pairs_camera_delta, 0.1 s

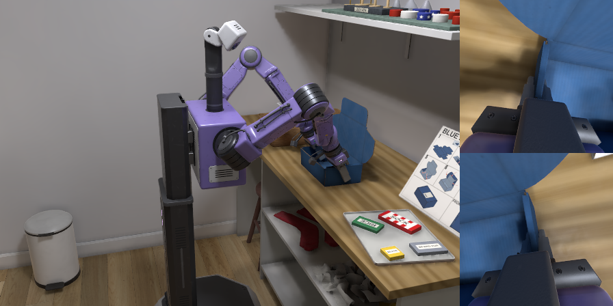R 457 95 1782, 46 78 42, 24 35 -91, 12. L 403 13 1996, 46 78 42, 24 35 -91, 13. Base. Camera 778, -1 -93 -37

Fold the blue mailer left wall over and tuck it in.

R: position x=+4 y=-3 z=+9 rotation rx=+0.2 ry=+0.2 rz=-0.1 grip=-12 | L: position x=+5 y=-4 z=+8 rotation rx=+0.1 ry=+0.2 rz=-0.1 grip=-13 | base forward=+0 left=+0 turn_left=+0.0
